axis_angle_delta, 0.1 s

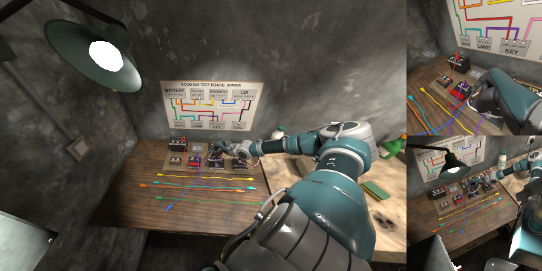R 481 -400 127, 33 58 -75, 89 -46 3, 3, tips 13 35 123, 16 63 125, 6 43 73, -10 40 66, -21 39 59. Base. Camera 118 -61 718, 58 -47 -66, -63 -77 0

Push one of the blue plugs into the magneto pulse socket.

position: -0.8 3.1 -0.3; rotation: -0.11 -0.21 0.97 1.6; gripper: 0.8; thumb: 0.2 -0.4 0.1; index: 0.0 -0.1 0.0; middle: 0.0 0.0 0.0; ring: 0.0 0.0 -0.1; little: 0.0 0.0 0.0
base: 0.0 0.0 0.0
